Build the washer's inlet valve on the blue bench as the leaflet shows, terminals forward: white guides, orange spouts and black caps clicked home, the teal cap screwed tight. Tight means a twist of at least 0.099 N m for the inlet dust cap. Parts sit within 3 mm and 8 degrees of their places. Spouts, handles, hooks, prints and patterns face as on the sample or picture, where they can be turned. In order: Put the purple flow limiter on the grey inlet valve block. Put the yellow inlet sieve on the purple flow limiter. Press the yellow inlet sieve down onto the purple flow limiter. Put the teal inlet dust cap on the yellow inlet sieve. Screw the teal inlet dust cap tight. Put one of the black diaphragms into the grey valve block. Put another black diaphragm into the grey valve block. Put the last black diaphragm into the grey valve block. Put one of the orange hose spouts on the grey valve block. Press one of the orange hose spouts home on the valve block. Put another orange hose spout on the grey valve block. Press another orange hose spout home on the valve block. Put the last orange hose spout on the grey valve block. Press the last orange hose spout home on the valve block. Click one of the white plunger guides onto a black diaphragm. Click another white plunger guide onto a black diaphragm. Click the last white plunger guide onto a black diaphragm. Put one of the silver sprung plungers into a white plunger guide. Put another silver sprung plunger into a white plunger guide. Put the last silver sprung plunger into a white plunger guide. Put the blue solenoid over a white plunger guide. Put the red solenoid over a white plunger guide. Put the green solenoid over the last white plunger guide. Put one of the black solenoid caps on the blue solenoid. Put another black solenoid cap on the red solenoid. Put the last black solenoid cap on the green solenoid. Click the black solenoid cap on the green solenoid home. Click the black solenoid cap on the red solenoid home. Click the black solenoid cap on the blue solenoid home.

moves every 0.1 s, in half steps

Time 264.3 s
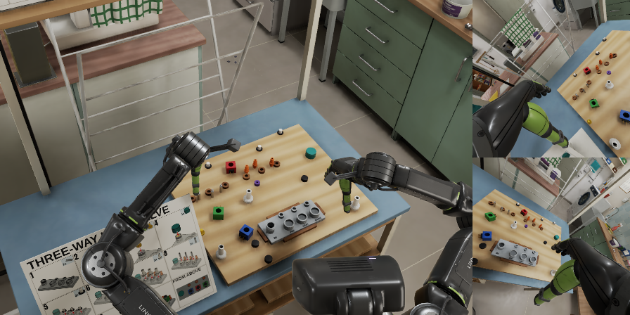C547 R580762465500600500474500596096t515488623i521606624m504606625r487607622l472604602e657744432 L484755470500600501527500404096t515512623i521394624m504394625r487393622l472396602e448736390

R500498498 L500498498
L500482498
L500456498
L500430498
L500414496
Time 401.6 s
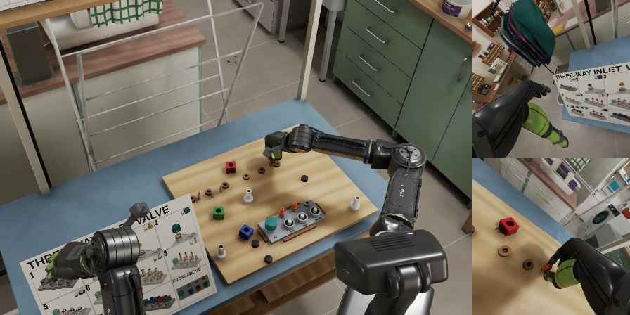C547 R544812539497600506453494588000t515536624i516556625m507543571r490540564l479540557e629759487 L441732381500600500591500459096t515512623i521394624m504394625r487393622l472396602e482725308

Rm500500497r500500497l500500498
Rt500504499i500496499m500500497r500500497l500500498
R501488496m500500497r500500497l500500498
R503478496m500500497r500501498l500501498
R506466491500494500500m500501498
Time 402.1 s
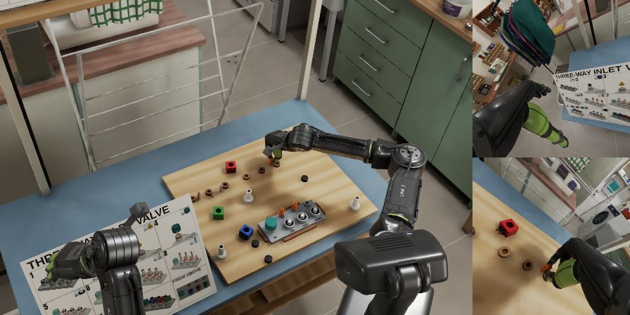C547 R544810539497600506453494588000t515535624i516557625m507544566r490540559l479540554e629759487 L440732381500600500591500459096t515512623i521394624m504394625r487393622l472396602e482725308

R510460480500486500500
R520462463500472500500
R531468449498458500500
R540478435498446498500i501494498e560524465
R544486425498438498500t501507498i501493498r499501499e561530462
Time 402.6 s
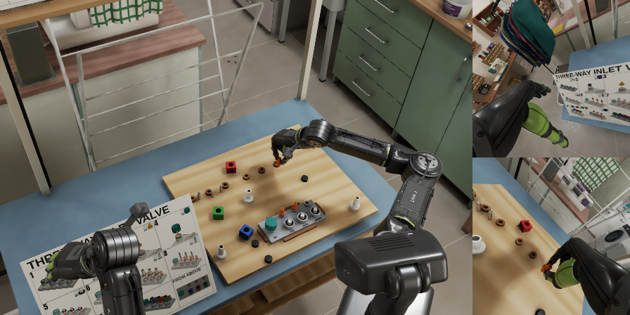C547 R550802529497600505429494570001t515535624i516557625m507545565r490541559l479541553e640762481 L441732381500600500591500459096t515512623i521394624m504394625r487393622l472396602e482725308

R543490421498436500500t501508498i502492497m500500499l500501499e555530460
R545490419498434500500t501509497i502491497m500500498r500501498l500501498e551526459
R545490419498432500500t501510496i502490496r500501498e545522462
R545492419498434500500t501512496i501489496e534526466
R542496427498438502500m500500499
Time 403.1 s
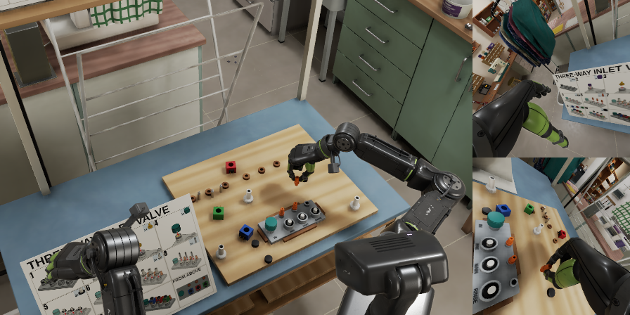C547 R561801510495600503403495523000t515536623i517556625m507545564r490542556l478542551e653770471 L441732380500600500591500459096t515512623i521394624m504394625r487393622l472396602e482725309

R538502434498444502500
R531512449498458500500
R519516465498474500500
R510518482498486500500t501508498i502491497
R504516493t501504499i501495498
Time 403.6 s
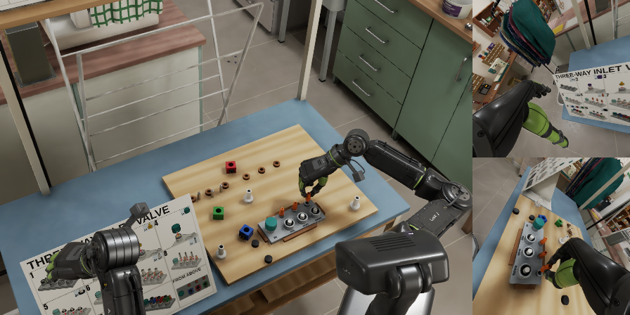C547 R569804496494600500402494484000t515536624i516556625m507545563r490543556l478542551e657773466 L441732380500600500591500459096t515512623i521394624m504394625r487393622l472396602e482725308

Rt501503499i501496499m500500501r500500501l500500501
Rt500504499m500500502l501499501
Ri500496499r500500502
Rt500505499l501499501
hold
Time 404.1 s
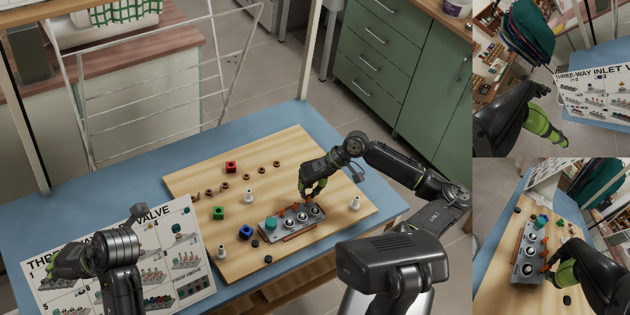C547 R569805496494600500402494483000t515535624i516557625m507545565r490542558l479541552e658773466 L441732381500600500591500459096t515512623i521394624m504394625r487393622l472396602e482725308

R502500498
R502502500
R502502502502500502500
R502504502
R502506500
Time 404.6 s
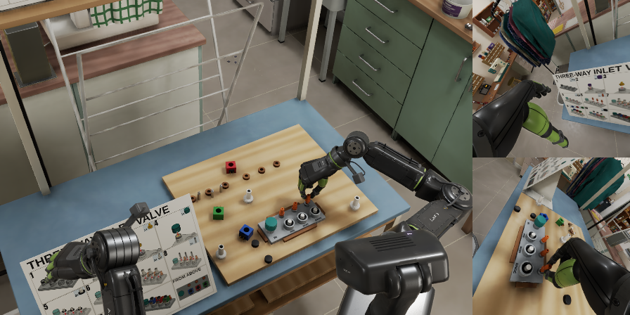C547 R569806497493600500402493483000t515536624i516557625m507545565r490542558l479541553e658773465 L441732381500600500591500459096t515512623i521394624m504394625r487393622l472396602e482725308

R502508500
R500508498
R500508498
hold
hold
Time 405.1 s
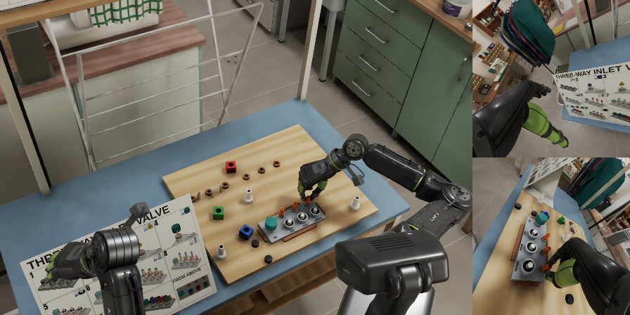C547 R569809498493600500402493483000t515536624i516557625m507545565r490542558l479541553e658773465 L441732381500600500591500459096t515512623i521394624m504394625r487393622l472396602e482725308

hold
Rt500502499i500497499
R500500498t500499500i500499500
Rt500498500i500502500
Rt500496500i499504500
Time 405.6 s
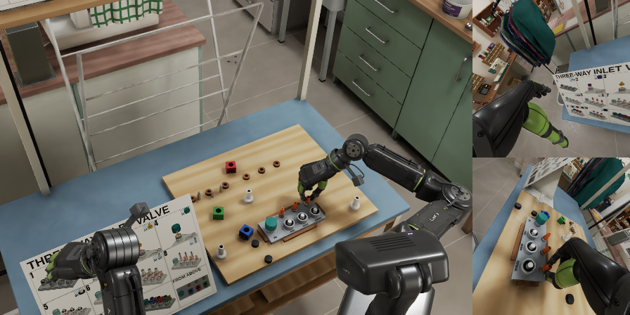C547 R569809498493600500402493483003t515534624i516558625m507545565r490542558l479541553e658773465 L441732380500600500591500459096t515512623i521394624m504394625r487393622l472396602e482725308

Rt500496500i499505500
R501496496t500497500i499505500m500500501r500499501l500500501
R501488496m500501503r500500502l500499502
R500480498m499499506r500500502
R502466498500500502500i500501500m499499506r500500502e498508502
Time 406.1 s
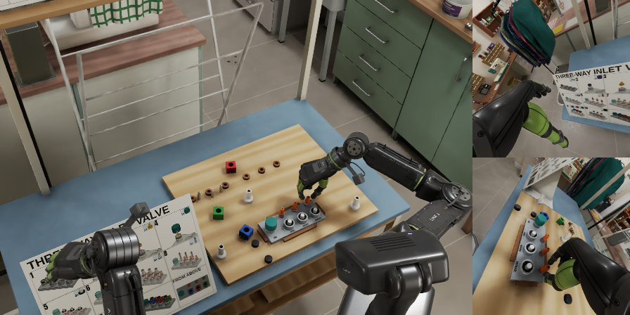C547 R569806497493600500402493483009t515530624i515564625m506544569r490542560l479540555e658773465 L441732381500600500591500459096t515512623i521394624m504394625r487393622l472396602e482725308

R505456497499500504500m499500503r500500502l500500502
R511460496499500506500t500499500m500500502
R517472497496500507500m500500502r500500502
R521494498496500507500r500500502l500500502
R519512498496500507500m500500502
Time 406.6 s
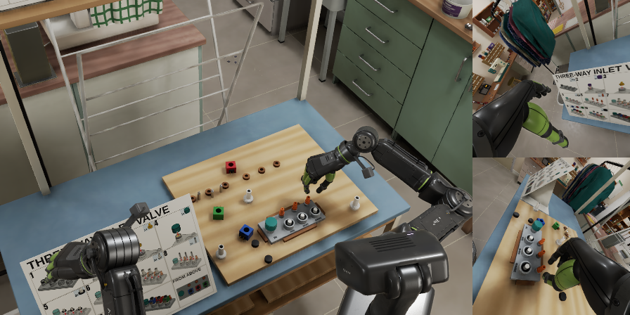C547 R573800497487599498402487484010t515530624i515564626m506544573r490542563l478540557e659775463 L441732380500600500591500459096t515512623i521394624m504394625r487393622l472396602e482725309

R511516496r500500502
R505512497l501500501
R500506498r500499501
R500502498r500499501l501500501
hold
Rr500499501l500499501
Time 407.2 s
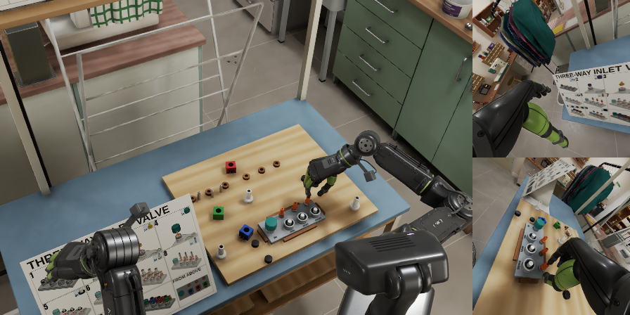C547 R573803497485599497402485484010t515530624i515564626m506544574r490541566l479539559e661776461 L441732380500600500591500459096t515512623i521394624m504394625r487393622l472396602e482725309

hold
R500500498
R500506498
R502512498
R503516496
R505520495
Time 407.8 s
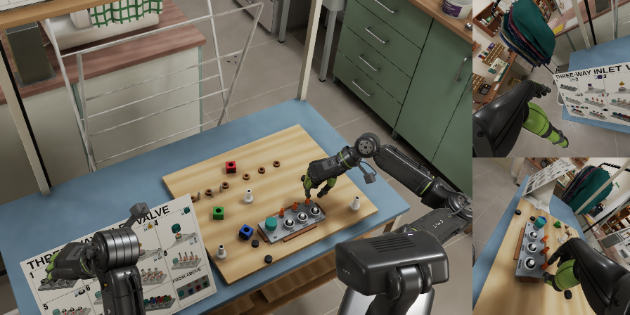C547 R573805497484599498403484484010t515530624i515564625m506544574r490540566l479539560e661777460 L441732380500600501591500459096t515512623i521394624m504394625r487393622l472396602e482725309

R505526495
R505530497i500499500
R505534497
hold
hold
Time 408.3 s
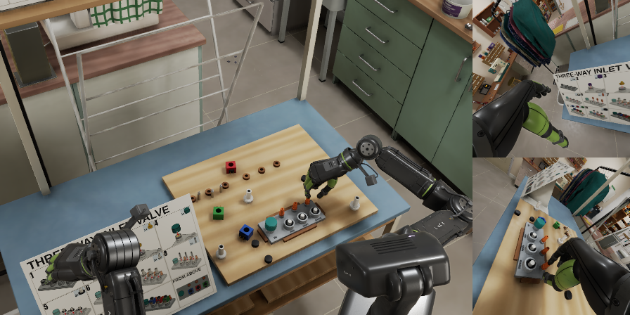C547 R573805497482598498403482484010t515530624i515565625m506544574r490540566l479539560e662777459 L441732380500600501591500459096t515512623i521394624m504394625r487393622l472396602e482725309

R503520496
R502508498e494500507
R498494498i500498501
R498482498
R498474498
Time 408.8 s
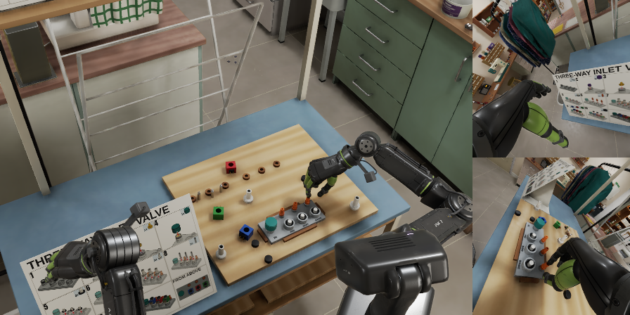C547 R574804497485599497403485484009t515530624i515564626m506544574r490540566l479539560e661777460 L441732381500600500591500459096t515512623i521394624m504394625r487393622l472396602e482725309

R497472495
R490468490500502498500i500501499
R481464484500504498500t500497500i500504499
R461470472500510498500
R441480459500516498500
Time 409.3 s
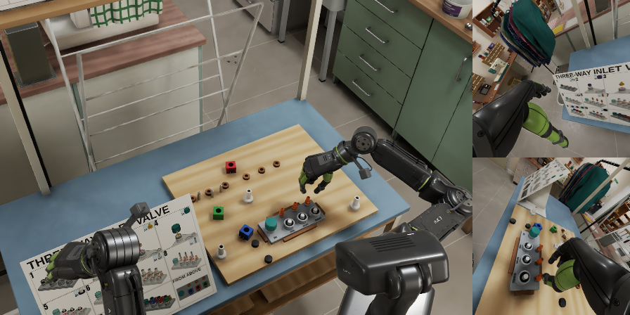C547 R567796493487599498402486489013t515527624i515566625m506544574r490540566l479539560e659774463 L441732381500600500591500459096t515512623i521394624m504394625r487393622l472396602e482725309

R423492447500520498500e478484528
R412504439498522498500
R409508436498524498500
R409510436499526496500
R407508436501526496500
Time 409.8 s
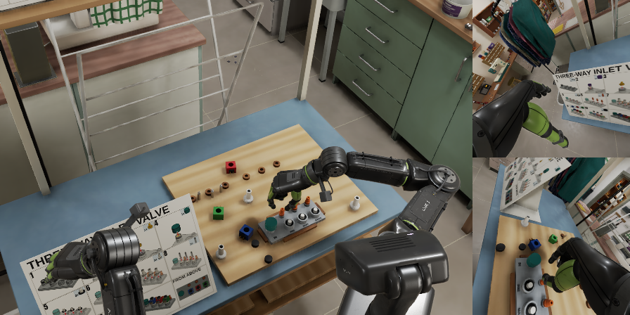C547 R544797477491600500401491510014t515527624i515567625m506544574r490540566l479539560e649766475 L441732380500600500591500459096t515512623i521394624m504394625r487393622l472396602e482725309

R407508434500526498500
R407508434500526498500
R407508436500526498500
R407508436500526498500e350458545
R411508437500526498500e343456527
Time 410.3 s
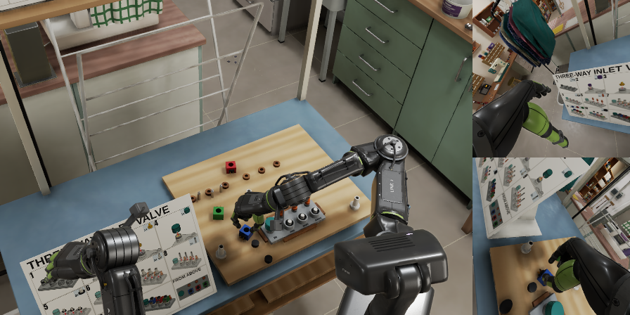C547 R519800461494600502406494533014t515527624i515567625m506544574r490540566l479539560e616755491 L440732381500600500591500459096t515512623i521394624m504394625r487393622l472396602e482725309

R418506442500524498500e353464511
R431504449500520500500e376474497
R450504463500514500500e412484492
R472500478500508500500
R488500489500504500500
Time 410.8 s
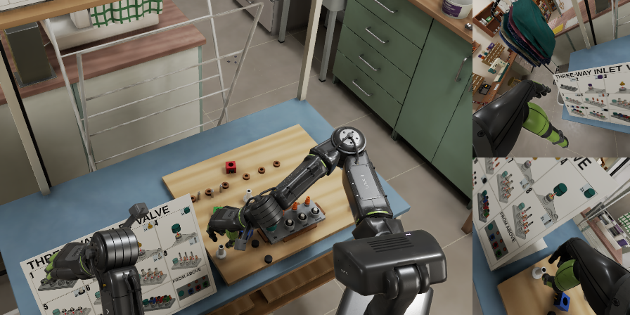C547 R504802451495600502411495545014t515527624i515567625m506544574r490540566l479539560e587748490 L440732380500600501591500459096t515512623i521394624m504394625r487393622l472396602e482725308

R499498496
R502498498
hold
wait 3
R502500500
hold
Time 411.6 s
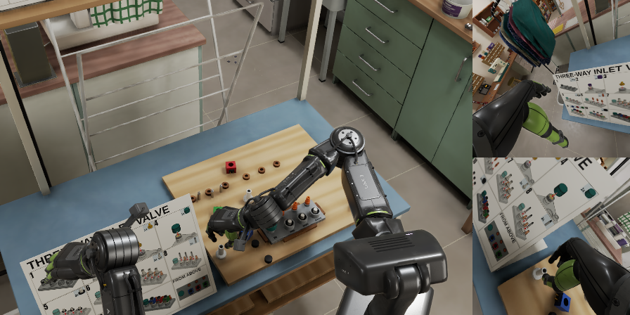C547 R504802451495600502411495545014t515527624i515567625m506544574r490540566l479539560e586748490 L440732380500600500591500459096t515512623i521394624m504394625r487393622l472396602e482725308

hold
hold
R500502498
R503510496
R503520496
R502528498
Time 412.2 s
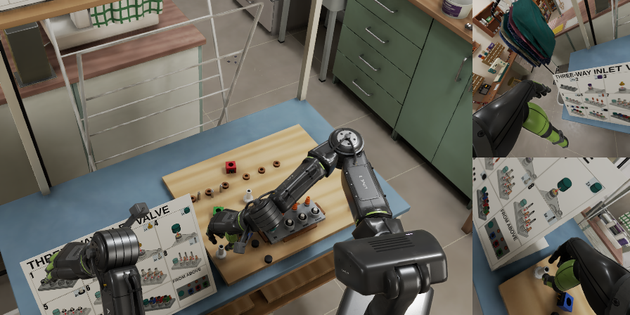C547 R504806451495600502411495545014t515527624i515567625m506544574r490540566l479539560e586749490 L440732380500600500591500459096t515512623i521394624m504394625r487393622l472396602e482725308

R500532498
R500530498t500504500i500497500
R502522498
R502512498i500497500
R503506496t500503500i500496500
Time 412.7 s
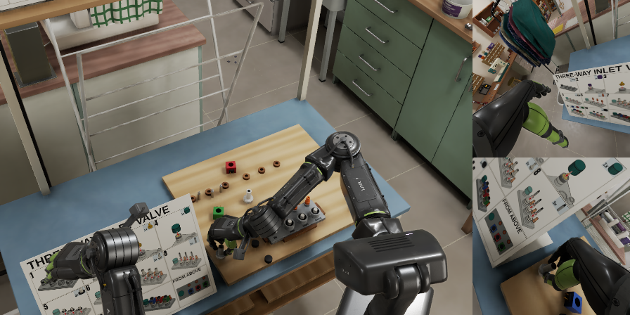C547 R504812451495600502411495545008t515531624i515564625m506544574r490540566l479539560e585753491 L440732380500600500591500459096t515512623i521394624m504394625r487393622l472396602e482725308

Rt500503500
Ri500496500
Rt500503500i500496500
Rt500499500i500499500
Rt501504499i501496499m500500499r500500499l500501499
Rt501508497i501493497m500500497r500500497l501500498
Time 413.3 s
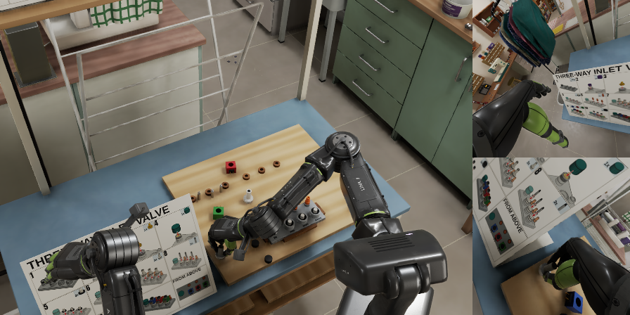C547 R504812451495600502411495545005t515532624i516560625m506544574r490540566l479539559e585753491 L440732380500600500591500459096t515512623i521394624m504394625r487393622l472396602e482725308

Rt501511497i501491497l501500497
Rm500500497r500500497l501500497
Rt500508498i501493498m500500497r500500497
R500496498t500503499i501497499m500500497r500500497l500500498
R500488498m500500497r500500497l500500498
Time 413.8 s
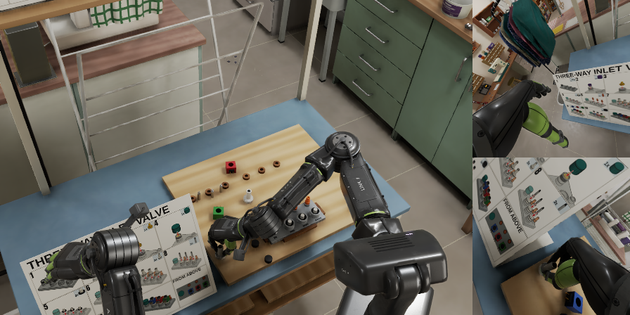C547 R504812451495600502411495545003t515534624i516560625m506544569r490540561l479539556e585753491 L440732380500600500591500459096t515512623i521394624m504394625r487393622l472396602e482725308

R502478500m500500497r500501498l500501498
R502462498
R504448499e508476500
R511442504500496500500e522472501
R522444511500490500500
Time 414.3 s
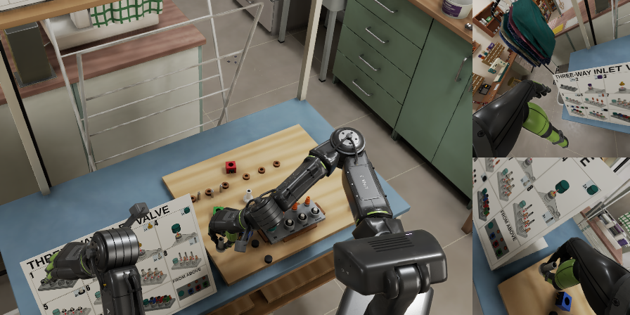C547 R505802451495600502411495544004t515533624i516560625m507544566r491541559l479540554e587748491 L440732380500600500591500459096t515512623i521394624m504394625r487393622l472396602e482725308

R539454518500480500500
R558470526500472498500
R572482535500468498500
R578490538498464500500
R580492539498462500500
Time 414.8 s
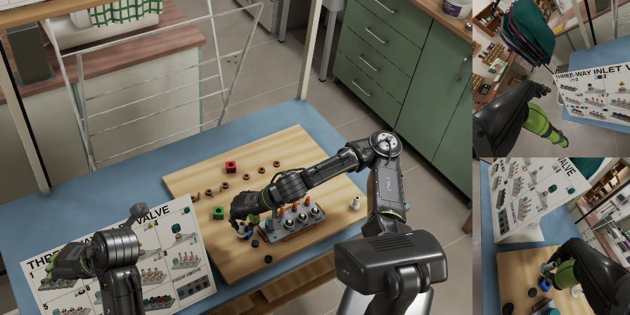C547 R521795459495600501402495521004t515533624i516560625m507544566r491541559l479540554e614753491 L441732380500600501591500459096t515512623i521394624m504394625r487393622l472396602e482725308

R582494537500462498500
R580494537500460498500
R580494539500460498500t501505499i500495499r499501500
R578494538500462500500t501506499i500494499m500500499r499501499l500501499e574538458
R574496536500464500500t502507498i501493498m500500498r499501498e557536463
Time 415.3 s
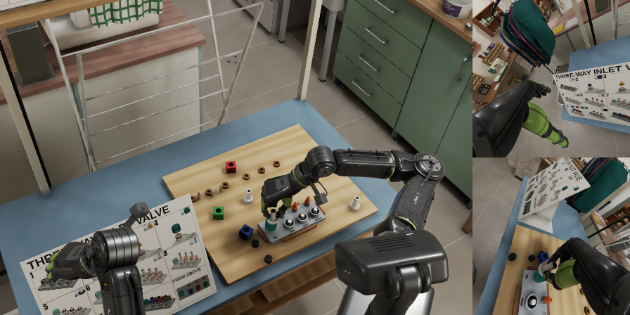C547 R542794470495600499401495486004t515534624i516560625m507544566r490542559l479540553e641763481 L441732381500600500591500459096t515512623i521394624m504394625r487393622l472396602e482725309

R564506527500468500500t501508498i501492497r500501498l500501498
R549518520500474498500t501509497i501491497m500501498r500501498
R530528512500484498500t501508498i501493498r500501498
R515532505500492498500t500505499i500496499m500500499
R506526499t500503499i500497499m500499501r500500501l500500501
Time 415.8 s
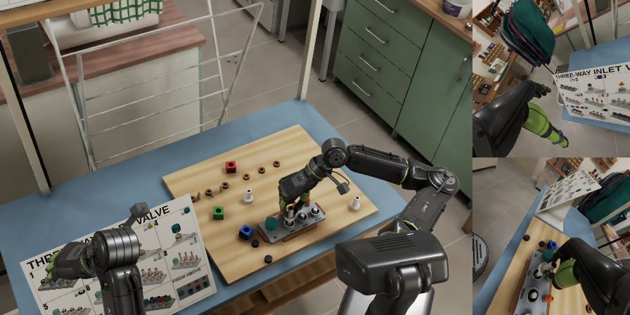C547 R553799476496600498406495467004t516534624i516560625m507545564r490543556l478541551e649767475 L441732381500600500591500459096t515512623i521394624m504394625r487393622l472396602e482725309

R502516498m500499502
R502506498r500499502l501499502
Rt500504499m500500502
hold
hold
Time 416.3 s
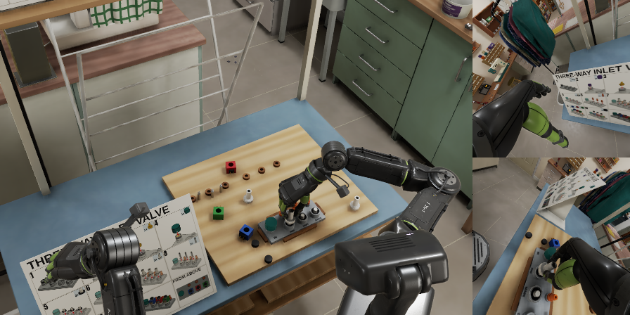C547 R554802476496600498406496467004t516534624i516560625m507544566r490542559l479541553e650768474 L441732381500600500591500459096t515512623i521394624m504394625r487393622l472396602e482725309

hold
hold
R499496496
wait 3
R502500498
R502502498
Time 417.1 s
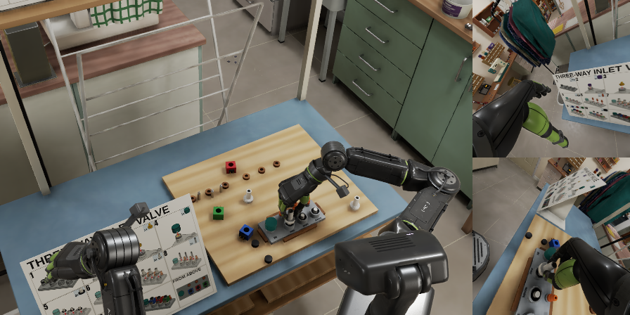C547 R554802476496600498406496467004t516534624i516560625m507544566r490542559l479540553e650767474 L441732381500600500591500459096t515512623i521394624m504394625r487393622l472396602e482725309

R502506500502500502500
R502508500
R502508498
R502508498500500502500
R500506498
